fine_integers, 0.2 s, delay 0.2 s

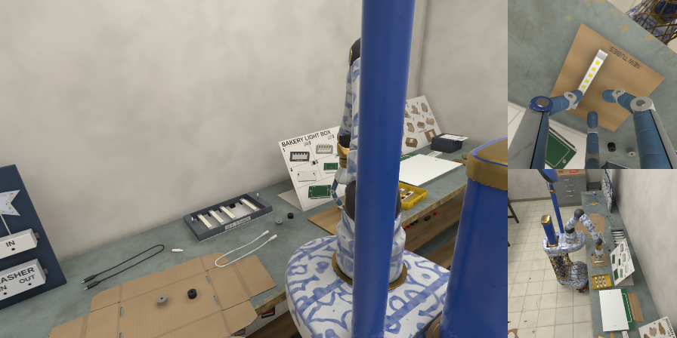R 360 -265 68, 1 -1 -100, -1 100 -1, 35, tips 0 -25 147, 22 13 147, -22 13 147. Base. Camera -280 452 594, 82 -44 -36, -51 -86 -10
36040,-26510,6821,-152,31357,-88,3469,0,-2526,14684,2190,1285,14652,-2189,1286,14668,0,0,0

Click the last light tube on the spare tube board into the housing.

35123,-27678,6581,-141,31388,-158,3503,0,-2523,14689,2212,1303,14658,-2222,1297,14679,3,8,0
